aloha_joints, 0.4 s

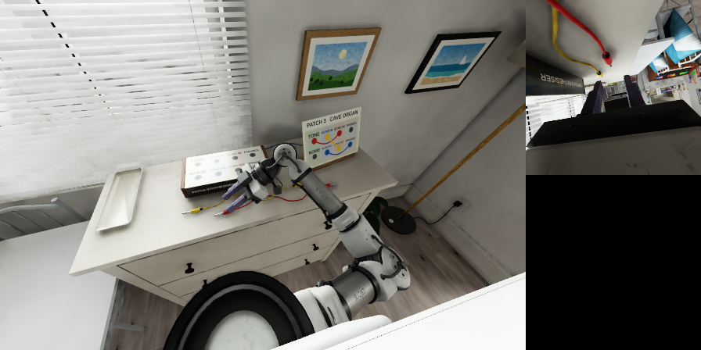R joints 86 64 -77 124 -57 86 -56, 573 3 58, -10 81 -57, -99 -13 0, 37. Torso joints 675. Base. Head -15 47. Camera 247 -20 506, 66 -17 -73, -25 -97 0
[1.502, 1.122, -1.341, 2.171, -0.998, 1.499, -0.976, 0.34, 0.675, 0.000, 0.000, 0.000, -0.256, 0.814]

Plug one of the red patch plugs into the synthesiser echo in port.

[1.530, 1.071, -1.419, 2.163, -1.072, 1.489, -1.021, 0.29, 0.675, 0.000, 0.000, 0.000, -0.255, 0.814]
